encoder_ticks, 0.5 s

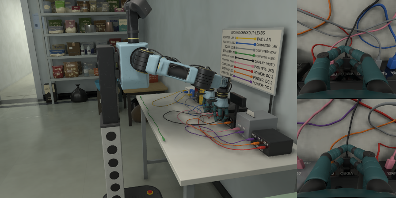R joints 73 27 -92 74 80 -78 -42, 521 -130 45, -5 1 -100, -1 100 1, 0, tips 19 -2 130, 19 7 132, -19 16 130, -19 -15 130. L joints 68 10 -84 61 72 -83 -41, 524 36 43, -4 0 -100, 4 100 0, 0, tips 18 0 130, 19 -8 132, -19 -15 130, -19 15 130. Torso joints 769. Base. Camera -108 -1302 560, 17 94 -29, 98 -19 -3
2879,2351,1000,2887,2960,1159,1567,0,19,-2,130,19,7,132,-19,16,130,-19,-15,130,2827,2158,1087,2740,2873,1106,1581,0,18,0,130,19,-8,132,-19,-15,130,-19,15,130,769,0,0,2048

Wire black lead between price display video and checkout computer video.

2880,2325,1005,2832,2964,1160,1538,0,19,27,108,19,-36,93,-19,-28,98,-19,28,98,2833,2130,1092,2677,2876,1111,1546,0,18,-29,107,19,37,93,-19,26,99,-19,-25,101,769,0,0,2048
